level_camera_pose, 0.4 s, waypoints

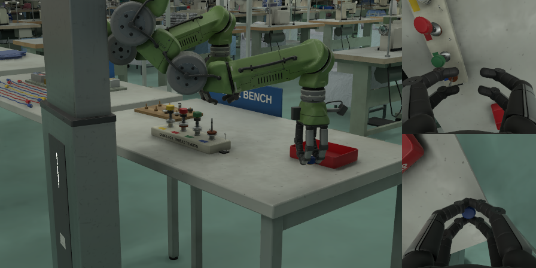R 272 427 1380, 0 100 -1, 22 -1 -98, 0, tips 19 -3 146, 18 3 147, -18 3 146, -18 -3 147. L 58 363 1763, 0 100 1, 91 -1 42, 34, tips 18 25 131, 18 -25 131, -18 -25 131, -18 25 131. Base. Camera 1313, 0 25 97, 100 0 0
R568607595500600499522499402000t500500500i500500500m500500500r500500500 L514591691500600501591499542034t500500500i500500500m500500500r500500500 B500500500

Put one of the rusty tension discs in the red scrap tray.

R568607595500600500523501403000t499502499i500496498m500496498r500504498 L509596671500600500591500541033
